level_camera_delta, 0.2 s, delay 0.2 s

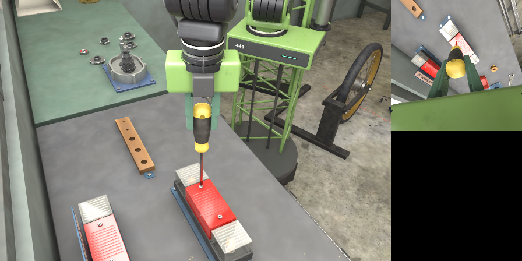R 11 383 470, 0 100 0, 100 0 1, 30. Base. Camera 1566, 0 64 77, 100 0 0

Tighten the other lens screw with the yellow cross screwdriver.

R502500501500426500491 B500500500
